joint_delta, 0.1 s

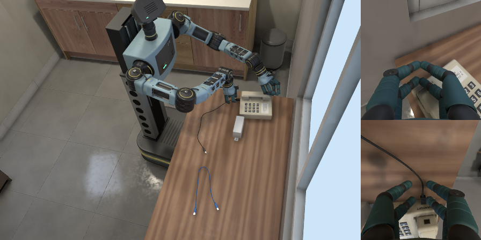R joints 85 11 -102 87 78 -69 -22, 473 44 32, 15 12 -98, -19 98 9, 26, tips 19 -25 133, 19 18 131, -19 18 131, -19 -18 131. L joints 50 18 -42 73 33 -59 104, 698 103 87, 66 -25 -71, -35 -94 1, 0, tips 19 5 130, 19 -8 130, -19 -9 131, -19 4 127. Torso joints 582. Base. Camera 830 -1070 1422, -33 50 -80, 91 40 -13

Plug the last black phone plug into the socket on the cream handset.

R526598519618513476575495t500506498i500500500m500500500r500500500 L492501496500493507501500t500499499i500503499m500504499r500502502 B500500500
